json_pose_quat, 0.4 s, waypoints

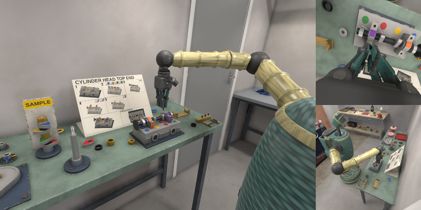R 717 -137 149, 1 0 -100, 3 100 0, 8. Base. Camera 90 432 456, 71 -61 -35, -64 -77 5
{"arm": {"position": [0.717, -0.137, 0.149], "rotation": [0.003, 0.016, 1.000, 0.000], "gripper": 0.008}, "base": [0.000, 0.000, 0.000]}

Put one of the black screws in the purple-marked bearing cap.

{"arm": {"position": [0.717, -0.136, 0.142], "rotation": [0.004, 0.016, 1.000, 0.002], "gripper": 0.000}}
